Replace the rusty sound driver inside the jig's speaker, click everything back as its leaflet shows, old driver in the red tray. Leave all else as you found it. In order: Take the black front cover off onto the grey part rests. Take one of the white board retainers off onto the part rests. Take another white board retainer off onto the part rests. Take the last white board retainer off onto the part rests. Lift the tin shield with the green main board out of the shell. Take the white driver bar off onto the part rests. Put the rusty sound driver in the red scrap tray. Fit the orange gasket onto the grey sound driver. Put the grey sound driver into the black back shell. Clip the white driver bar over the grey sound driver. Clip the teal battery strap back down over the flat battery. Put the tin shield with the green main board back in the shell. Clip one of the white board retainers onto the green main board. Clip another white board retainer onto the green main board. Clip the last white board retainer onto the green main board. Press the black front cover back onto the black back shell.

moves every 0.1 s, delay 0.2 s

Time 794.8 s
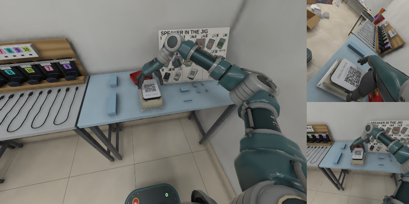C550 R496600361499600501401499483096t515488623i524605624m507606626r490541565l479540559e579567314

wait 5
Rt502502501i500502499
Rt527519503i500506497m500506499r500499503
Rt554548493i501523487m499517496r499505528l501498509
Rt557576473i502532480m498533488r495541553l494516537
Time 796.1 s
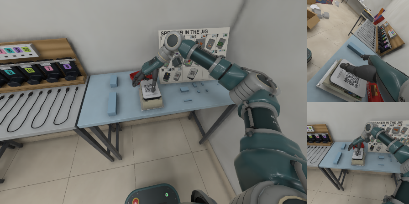C550 R496600361499600501401499484062t579559602i526634608m505638615r485576619l474553596e578566315

Rt494498503i494483514m499486510r502498502l499505496
Rt494483512i491455526m499442519r502465516l502483510
Rt483469514i492426522m500404493r505418503l510447511
Rt472458505i496432510m502413461r507411468l517425484
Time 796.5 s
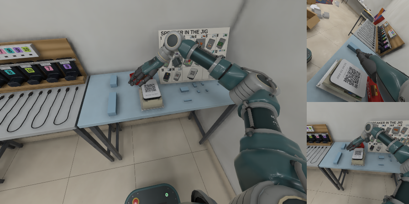C550 R496600361499600501401499484026t562600575i525635606m504647608r482638604l459617590e578566315

Rt469459494i500451498m504452454r506440451l515441461
Rt477472493r503479462l511474460
Rr501497486
Rt496497498m500500495r500499493l501500494
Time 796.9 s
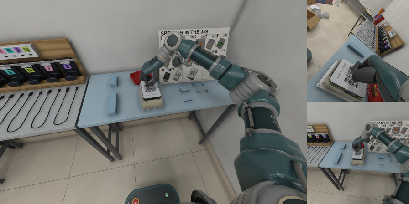C550 R496600361499600501401499484000t534559586i517557627m506545586r489543585l474542581e578566315

R499500499t498498498i500499500r500500495l500500498
R500502501
R500504502i500499500
R500505502
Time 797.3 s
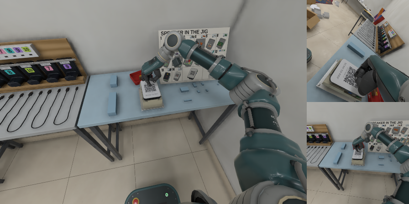C550 R496600361499600501401499484000t522546581i517549625m506544576r490540568l478539560e578566315

R499505500
R499505499
R499505498
R499504499
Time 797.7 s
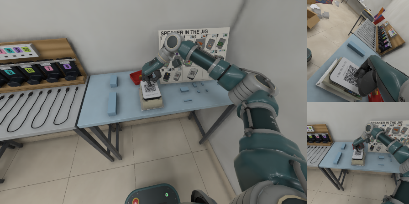C550 R496602362499600501401499484000t521544580i517548625m506544575r490540566l477539560e578567315

R499504499
R499505499
R499508499
R500511499
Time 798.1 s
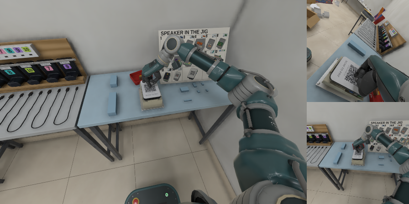C550 R496603362499600501401499484000t521544580i518547624m506544575r490540566l477539560e578568315

R501515499i499502501
R501517499i499504501
R502518499
R502518499i499506502
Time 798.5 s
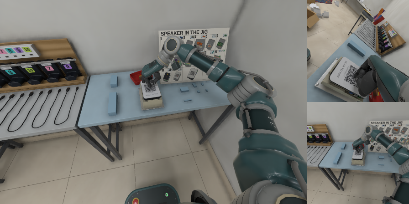C550 R495604363498600502401498484000t521544580i518545623m506544575r490540566l477539560e578569315

R502516499i498508503
R502511499i498509503e502500499
R502507499
R502502499
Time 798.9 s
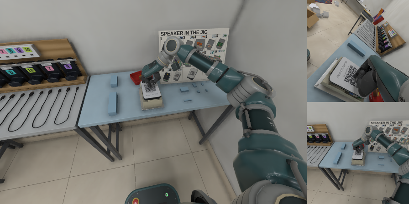C550 R495604363498600502401498484000t521544580i518544623m506544575r490540566l477539560e578569316

R501497499i498508503
R500492499i498508502
R499489498
R499491497i500499500
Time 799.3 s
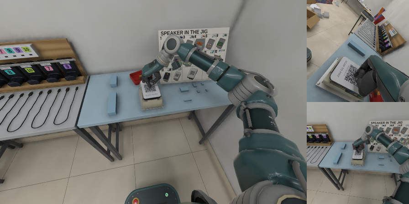C550 R496603362499600501401499484000t521544580i517550625m506544575r490540566l477539560e578568315

R500496498i500498499
hold
hold
R499489498i500498500
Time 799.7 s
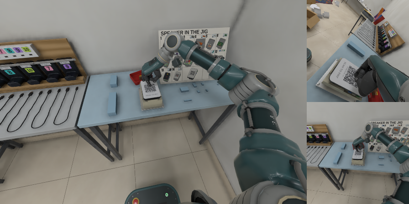C550 R496601362499600502401499484000t521544580i517549625m506544575r490540566l477539560e578567315

R499478497i500497499
R500466494i500498500
R501463491i500501500
R501464490i500501501e502484500
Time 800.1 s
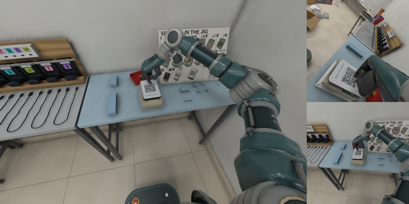C550 R496595362499600502401499484000t521544580i517546624m506544575r490540566l477539560e578565315

R501471491i500501501e502485500
R500484494i500499500
Ri499500500
R499499499i500501500
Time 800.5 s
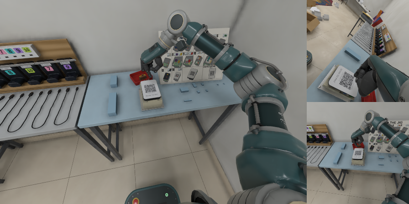C550 R496583359499600502401500484000t521544580i517548625m506544575r490540566l477539560e579559315

hold
hold
Rt500500502i499505501
Rt499499517i498519505m500500511r500499505l500499501
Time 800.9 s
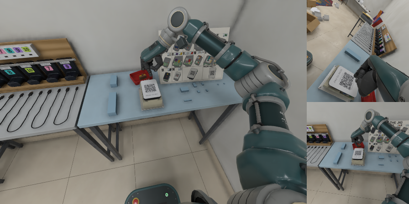C550 R496582358499600501401499484000t521544580i518546624m506544575r490540566l477539560e579558315

Rt497482538i499536505m499510531r499501524l501497514
Rt494454541i501549501m498538546r498527550l499510538
Rt496449527i503544497m498559538r498555550l495543546
Rt498460507i502528495m499552519r498564529l494566528
Ri503515496r499544506l496551507
